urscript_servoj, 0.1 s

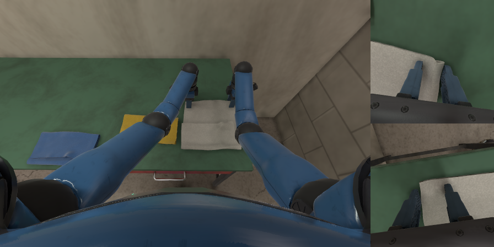R joints 5 39 63 0 -106 -97, 637 -267 836, -6 0 -100, -100 -3 6, 42. L joints -23 48 46 1 -97 -67, 631 -21 835, -6 0 -100, 100 0 -6, 34. Torso joints 623. Base. Head 0 60. Camera 95 0 1532, 50 0 -87, 0 -100 0
servoj([0.0894, 0.6758, 1.1081, -0.0060, -1.8445, -1.6916]) # right
rq_move(140) # right
servoj([-0.3987, 0.8383, 0.8009, 0.0206, -1.7009, -1.1742]) # left
rq_move(163) # left
set_torso([0.623])
set_base([0.000, 0.000, 0.0000])
set_head([-0.0009, 1.0508])

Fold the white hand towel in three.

servoj([0.0898, 0.6662, 1.1155, -0.0074, -1.8539, -1.6925]) # right
rq_move(156) # right
servoj([-0.4006, 0.8263, 0.8212, 0.0207, -1.7096, -1.1722]) # left
rq_move(189) # left
set_base([0.000, 0.000, -0.0002])
